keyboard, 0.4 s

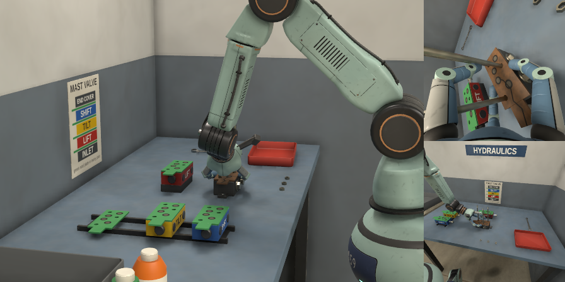R 43 443 1652, 12 50 86, -6 86 -50, 58, tips 0 -34 146, 34 17 147, -35 17 147. Base. Camera 505, 0 22 98, 100 0 0

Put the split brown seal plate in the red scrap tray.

> r2 i1 x13 index -2 2 0 middle 3 2 0
